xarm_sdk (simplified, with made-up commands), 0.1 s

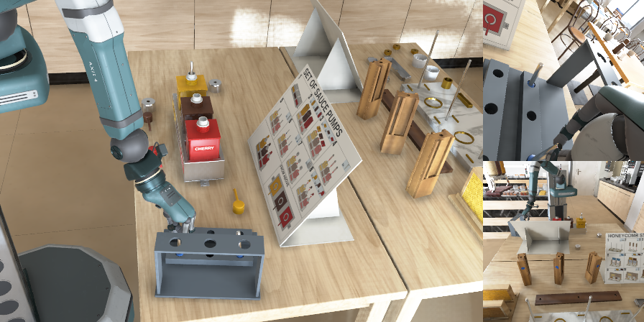R 305 -458 887, 0 0 -100, 45 -89 0, 0, tips 15 38 124, 16 58 125, 7 44 66. Base. Camera 24 -1144 1723, 41 65 -64, 88 -48 7
arm.set_servo_cartesian([304.8, -457.8, 887.3, 180.0, 0.1, 26.6])
arm.set_gripper_position(0)
arm.move_thumb(15.3, 37.9, 123.7)
arm.move_index(16.1, 58.0, 124.5)
arm.move_middle(6.9, 43.7, 65.9)
base.move(0.0, 0.0, 0.0)

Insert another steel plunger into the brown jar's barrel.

arm.set_servo_cartesian([304.8, -457.9, 894.2, 180.0, 0.1, 26.6])
arm.move_thumb(15.4, 42.6, 122.8)
arm.move_index(16.8, 53.2, 123.0)
arm.move_middle(6.9, 44.8, 64.2)
